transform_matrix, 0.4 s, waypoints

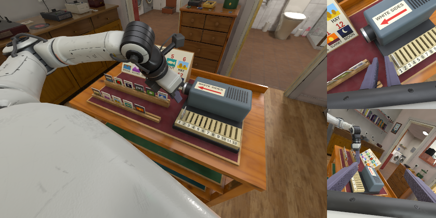R 379 -229 356, 37 92 -7, 86 -31 41, 128. L 439 238 124, 48 -10 -87, -19 -98 0, 18. Base. Head 39 49. Camera 131 49 465, 52 41 -75, 63 -78 0
right matrix: -0.358 0.855 0.374 0.379 0.213 -0.315 0.925 -0.229 0.909 0.411 -0.069 0.356; gripper: 0.128
left matrix: 0.856 -0.192 0.479 0.439 -0.166 -0.981 -0.098 0.238 0.489 0.004 -0.872 0.124; gripper: 0.018
base: 0.000 0.000 0.000
head: 0.676 0.850

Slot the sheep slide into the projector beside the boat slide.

right matrix: -0.358 0.854 0.377 0.379 0.215 -0.317 0.924 -0.229 0.909 0.411 -0.070 0.356
left matrix: 0.690 -0.615 0.382 0.444 -0.538 -0.789 -0.298 0.303 0.484 0.000 -0.875 0.125
head: 0.675 0.850
